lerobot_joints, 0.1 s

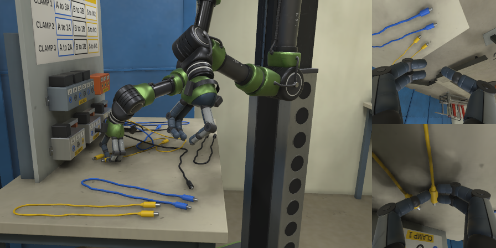R joints -26 11 72 -42 -82 -70, 542 -82 0, 19 6 -98, -27 96 0, 9, tips 0 -14 128, 12 13 129, -12 12 130. L joints 7 -6 120 -42 -99 -86, 464 346 182, 34 7 -94, -27 96 -3, 26, tips 0 22 130, 12 -21 131, -12 -21 131. Torso joints 770. Base. Camera 778 987 405, -43 -87 -25, -90 44 1
{"right_j1.pos": -25.9, "right_j2.pos": 10.9, "right_j3.pos": 71.8, "right_j4.pos": -41.6, "right_j5.pos": -82.1, "right_j6.pos": -69.8, "right_grip.pos": 7, "right_thumb_x.pos": 0.0, "right_thumb_y.pos": -13.6, "right_thumb_z.pos": 127.9, "right_index_x.pos": 11.5, "right_index_y.pos": 13.0, "right_index_z.pos": 128.9, "right_middle_x.pos": -11.5, "right_middle_y.pos": 12.1, "right_middle_z.pos": 130.2, "left_j1.pos": 7.2, "left_j2.pos": -5.7, "left_j3.pos": 120.4, "left_j4.pos": -41.6, "left_j5.pos": -98.7, "left_j6.pos": -86.2, "left_grip.pos": 20, "left_thumb_x.pos": 0.0, "left_thumb_y.pos": 21.6, "left_thumb_z.pos": 129.8, "left_index_x.pos": 11.5, "left_index_y.pos": -21.0, "left_index_z.pos": 130.6, "left_middle_x.pos": -11.5, "left_middle_y.pos": -21.2, "left_middle_z.pos": 130.6, "t1.pos": 769.6, "forward.pos": 0.0, "left.pos": 0.0, "turn_left.pos": 0.0}

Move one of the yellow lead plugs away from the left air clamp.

{"right_j1.pos": -25.9, "right_j2.pos": 10.8, "right_j3.pos": 71.7, "right_j4.pos": -41.6, "right_j5.pos": -82.0, "right_j6.pos": -69.7, "right_grip.pos": 0, "right_thumb_x.pos": 0.0, "right_thumb_y.pos": -4.1, "right_thumb_z.pos": 122.1, "right_index_x.pos": 11.5, "right_index_y.pos": 5.3, "right_index_z.pos": 125.5, "right_middle_x.pos": -11.5, "right_middle_y.pos": 4.4, "right_middle_z.pos": 125.8, "left_j1.pos": 7.2, "left_j2.pos": -5.7, "left_j3.pos": 120.5, "left_j4.pos": -41.6, "left_j5.pos": -98.8, "left_j6.pos": -86.2, "left_grip.pos": 20, "left_thumb_x.pos": 0.0, "left_thumb_y.pos": 21.8, "left_thumb_z.pos": 129.8, "left_index_x.pos": 11.5, "left_index_y.pos": -21.1, "left_index_z.pos": 130.5, "left_middle_x.pos": -11.5, "left_middle_y.pos": -21.3, "left_middle_z.pos": 130.5, "t1.pos": 769.5, "forward.pos": 0.1, "left.pos": 0.0, "turn_left.pos": 0.0}
